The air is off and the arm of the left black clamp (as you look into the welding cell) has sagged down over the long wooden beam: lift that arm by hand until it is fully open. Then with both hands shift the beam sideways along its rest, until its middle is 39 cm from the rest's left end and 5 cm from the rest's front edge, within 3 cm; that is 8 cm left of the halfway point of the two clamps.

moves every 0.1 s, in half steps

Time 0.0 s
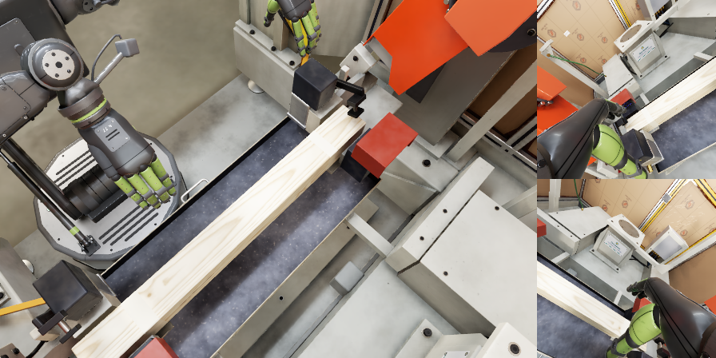C566 R451653320499600500571500429096t515488623i521606624m504606625r487607622l472604602e382607281 L514666412499600500429500571096t515512623i521394624m504394625r487393622l472396602e457663471

R498498499 L498498499
L500498500
L507498501498500499500
L522500502494498498500e505510491
L539504506493496497500e508518483
L553510507491496495500e510522478
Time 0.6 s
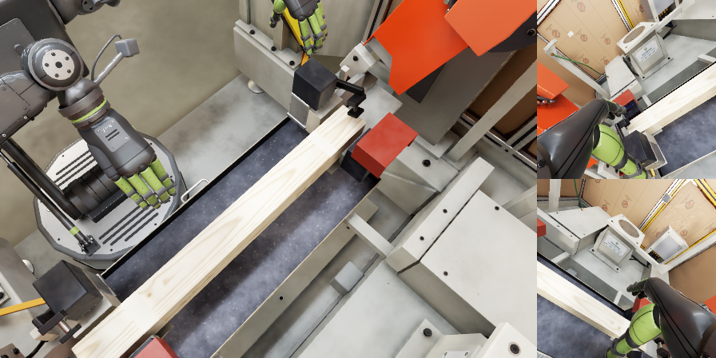C566 R451653320499600500571500429096t515488623i521606624m504606625r487607622l472604602e382607281 L519667412500600496428503570096t515512623i521394624m504394625r487393622l472396602e458664470

L563514507489496494500e514524473
L570520505489496494500e519526467
L576524502489496494500e522526459
L579528497491496493500e526522454
L579534491492498491500e527520450
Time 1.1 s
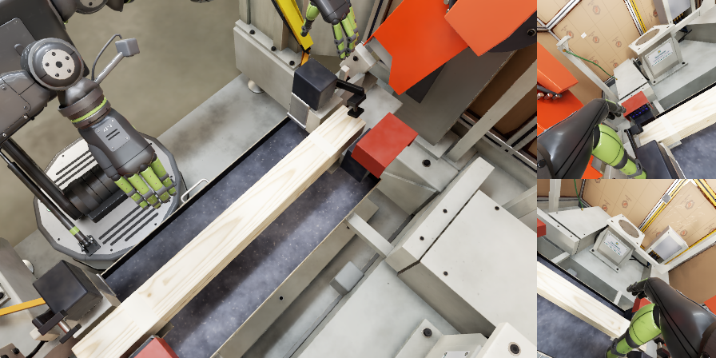C566 R451653320499600500571500429096t515488623i521606624m504606625r487607622l472604602e382607281 L539673413505599487427513567096t515512623i521394624m504394625r487393622l472396602e463670460

L575536486496500492500e528516448
L569534481499500492500e530512447
L560532476501502493500e527506450
L551526474501504493500e525502453
L543520475503502493500e521498461
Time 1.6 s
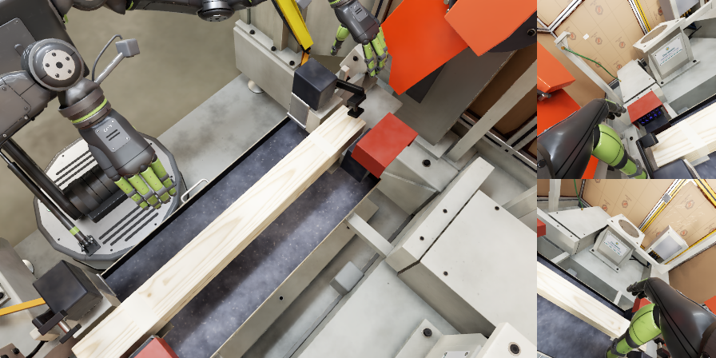C566 R451653320499600500571500429096t515488623i521606624m504606625r487607622l472604602e382607281 L557683407510598485429518568096t515512623i521394624m504394625r487393622l472396602e471672446

L530514478503502493500e517498470
L520506485e512498479
L509502492
L502500497501500498500
hold
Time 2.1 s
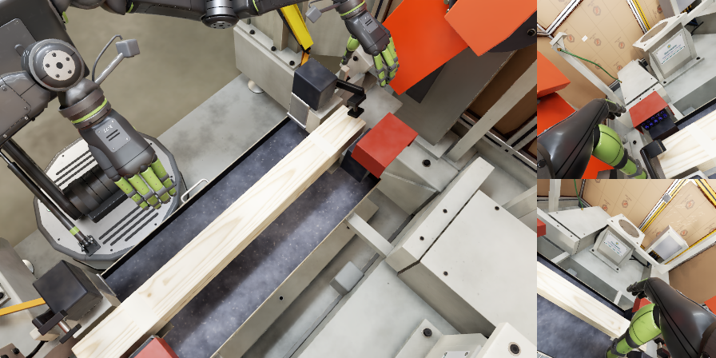C566 R451654320499600500571501429096t515488623i521606624m504606625r487607622l472604602e382607281 L562686403513598486430519569096t515512623i521394624m504394625r487393622l472396602e474671441

R497498500 L497496500
hold
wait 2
L494494501
hold
hold
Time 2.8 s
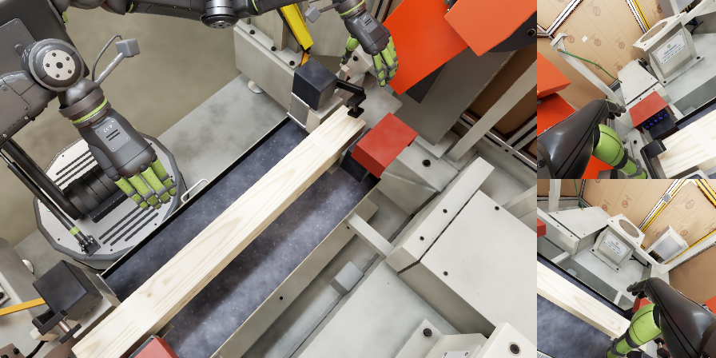C566 R451654320499600500571501429096t515488623i521606624m504606625r487607622l472604602e382607281 L562685403513598487430519569096t515512623i521394624m504394625r487393622l472396602e474672442

L497496500
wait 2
L499516494t500489501i500511501m500512500r500512500l500509505
L502540491500502500500
L506556489t500487501i500513501m500512500r500512500l500509504
L505560491t500488500i500511500m500512500r500512500l501509503
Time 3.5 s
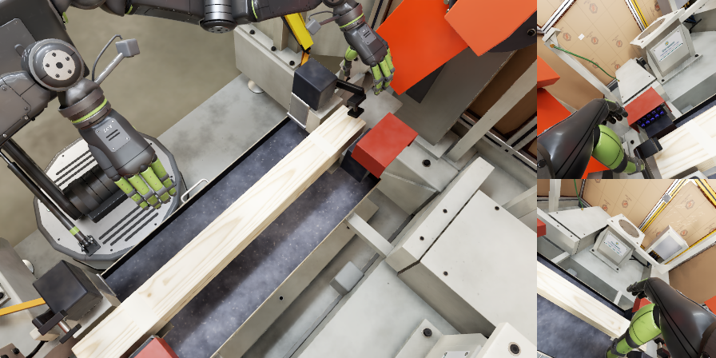C566 R451654320499600500571501429096t515488623i521606624m504606625r487607622l472604602e382607281 L563695401513598487431519570077t515499624i521408626m504407625r488406622l472406607e473674440

L502562494t500488500i500511500m500512500r500512500l500508502
L498560499t500488500i500510500m500512500r500512500l500515502
L496556502t500489500i500511500m500511500r500511500l500508501
L495550503t500497500i500502500m500501500r500505500l500506500
L497542500t501487498i500506499m500503499r500505500l500503500
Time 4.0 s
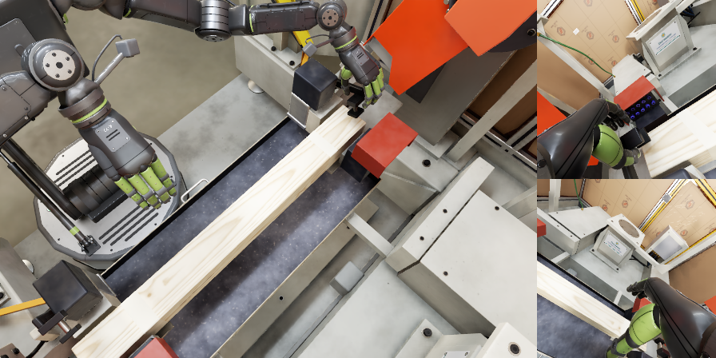C566 R451654320499600500571501429096t515488623i521606624m504606625r487607622l472604602e382607281 L563710402513598487431519570049t515485625i521421626m504421625r488422622l473420609e470680438

L500532497t500498500i500503500m500503500r500502500
L501524496i500502500m500502500l500502500
L501516496t500491499i500507499m500505500
L498506499t500501500i500501500m500501500
Lm500501500
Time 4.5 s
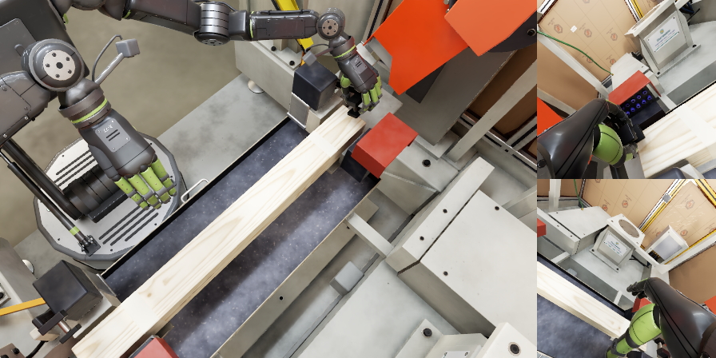C566 R451654320499600500571501429096t515488623i521606624m504606625r487607622l472604602e382607281 L563716401513598487431519570036t515477624i521427625m504425625r488424622l473422609e469681437

hold
hold
Lt500496500i500505500m500505500r500505500l500505500
hold
Li500506500m500505500r500505500
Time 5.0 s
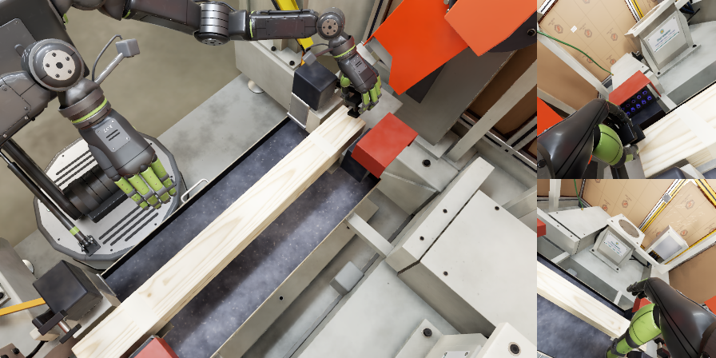C566 R451654320499600500571501429096t515488623i521606624m504606625r487607622l472604602e382607281 L563716401513598487431519570035t515479624i521429626m504428625r488428622l473426609e469681437

Lt500496500i500506500m500505500r500505500l500505500
Li500505500m500505500r500505500l500505500
Lt500497500i500506500m500505500r500505500l500505500
L498498499t499496500i500506500m500505500r500505500l500505500
Li500506500m500505500r500505500l500505500
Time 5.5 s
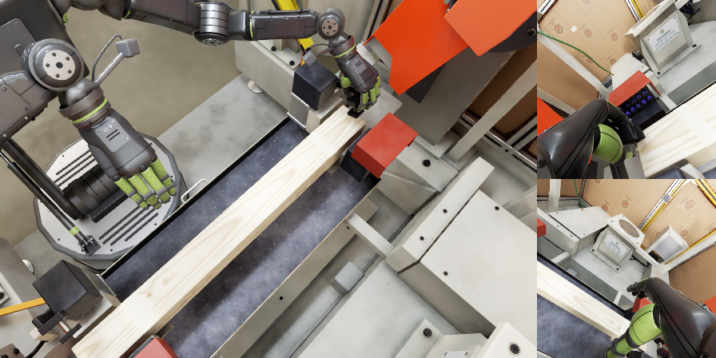C566 R451654320499600500571501429096t515488623i521606624m504606625r487607622l472604602e382607281 L563716401513598487431519570023t515475624i521438626m504436625r488435622l473433609e469681437

Lt500501500i500506500m500505500r500505500l500505500
Li500502500m500505500r500505500l500505500
Lt500501500i500501499m500505500r500505500l500505500
L497496500m500505500r500506500l500505500
Lm500505500r500501500l500505500
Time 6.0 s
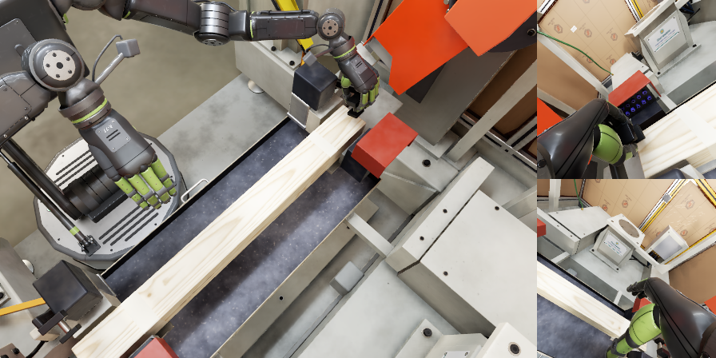C566 R451654320499600500571501429096t515488623i521606624m504606625r487607622l472604602e382607281 L564716401513598487431519570019t515476625i521440625m504443625r487441622l473441609e469681437

Lm500505500l500505500
Lt500496500m500500499r500503499
Lt501485497i500506498m500502498
Lt502475492i499511496m500504497r500505498
Lt503469488i499515494m500507496r501506498
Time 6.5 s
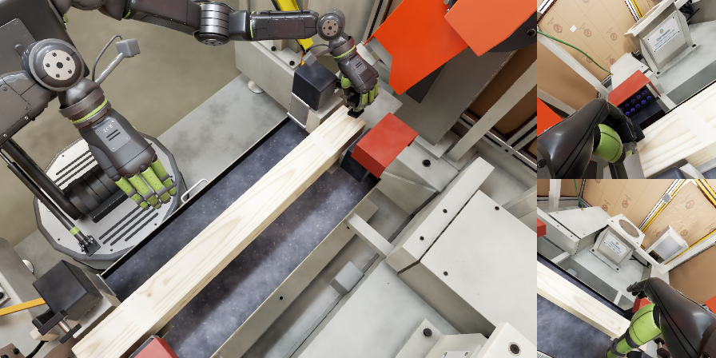C566 R451654320499600500571501429096t515488623i521606624m504606625r487607622l472604602e382607281 L563717401513598487431518570012t515471624i521441625m504447624r487442622l473445609e469681437

L497492500498500499500t503472489m500506497
L497488500495500496500t503472490i499516494m501506498r501506498l500502500
L497482500493500492500
L496478502490500490500l500501500
L495472503489498488500
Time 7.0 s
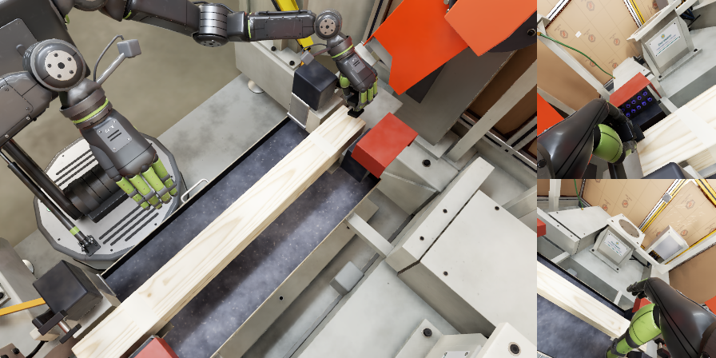C566 R451654320499600500571501429096t515488623i521606624m504606625r487607622l472604602e382607281 L563716401516597482432524569011t515471624i520441625m505448624r487442622l473447609e467683438

L493466505488498486500
L492462504487500484500
L491460505487500484500t503471489i500516494
L491458505487498484500
L489456507487498482500
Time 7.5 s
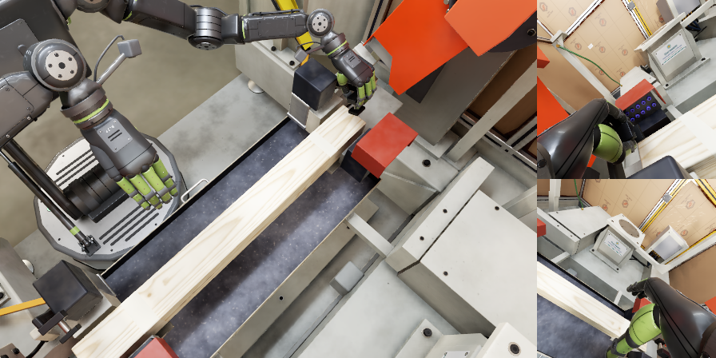C566 R451654320499600500571501429096t515488623i521606624m504606625r487607622l472604602e382607280 L563714401525593473435537566012t515470624i522440625m505447625r487441623l473447609e463687439

L488454508485500483500
L488454508485500483500
L485454509487500482500
L485454509487500482500
L484454510485500483500
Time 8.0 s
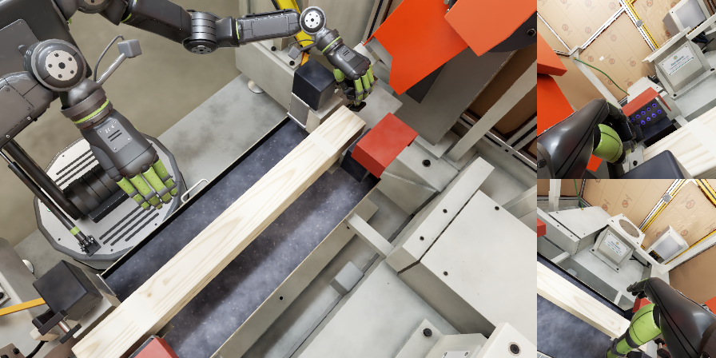C566 R451654320499600500571501429096t515488623i521606624m504606625r487607622l472604602e381607280 L562710402534586463439550561012t515470624i522440626m505446626r487441623l473447609e459691439

L483454512485500483500
L483454512487500482500
L482456513487498482500
L480456515485498483500
L479458514485500483500
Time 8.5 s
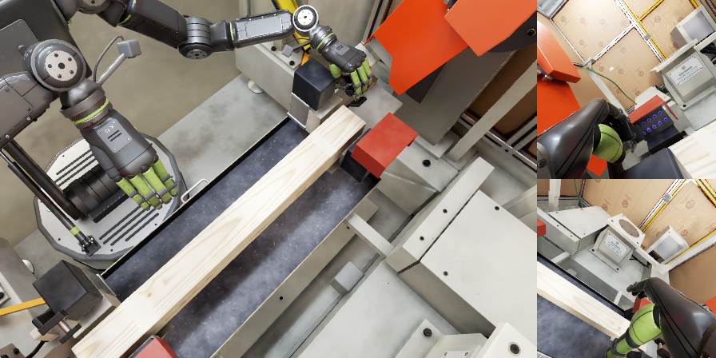C566 R451654320499600500571501429096t515488623i521606624m504606625r487607622l472604602e381607280 L561707404543578455444562555012t515470624i522440626m505446626r487440623l473447609e455694438

L479458514487500482500
L478460515487500482500
L476460517485500483500
L476462517485500483500
L476464517487500482500
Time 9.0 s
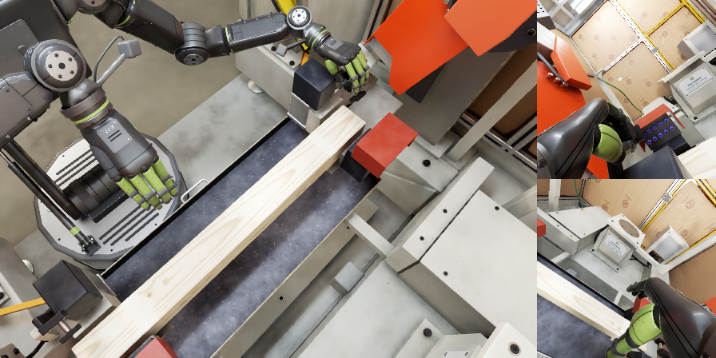C566 R451654320499600500571501429096t515488623i521606624m504606625r487607622l472604602e381607280 L559703405551568447452573548012t515470624i522440626m505446626r487440623l473447609e452697436

L475464518487500482500
L475466518485500483500
L474466520485500483500
L474468520485500483500
L473470522485498483500
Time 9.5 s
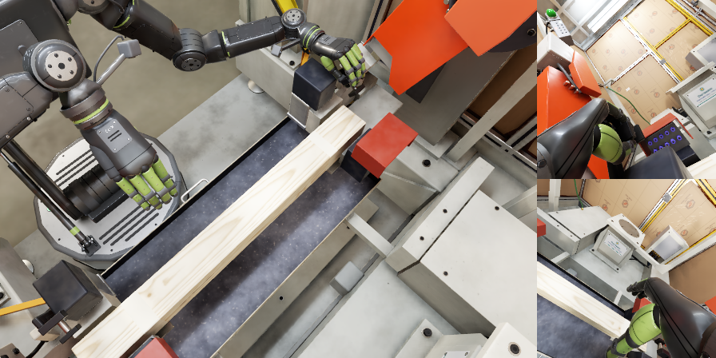C566 R451654320499600500571501429096t515488623i521606624m504606625r487607622l472604602e382607280 L557700407557556441460583539012t515470624i522440626m505446626r487440623l473447609e450700433

L473470522485498483500
L473472522487500482500
L473474522487500482500
L473476522487500484500
L474476520489500488500
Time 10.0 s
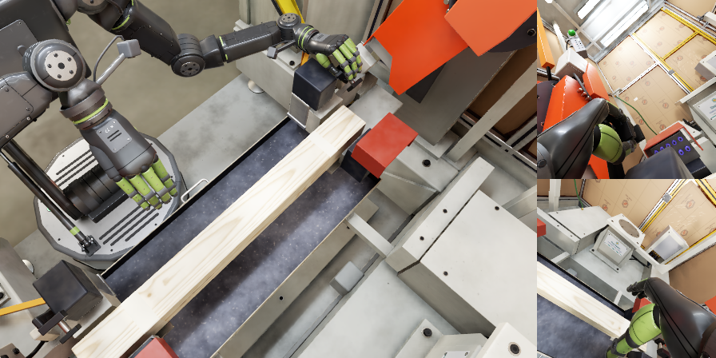C566 R451654320499600500571501429096t515488623i521606624m504606625r487607622l472604602e382607280 L555698410563544436469590531012t515470624i522440626m505446626r487440623l473447609e449701430

hold
hold
hold
L484486510
R496500499 Lt502478493i498513496m500506497r501506498
R497512495 L487486507t501493498i499504499m500502499r500502499
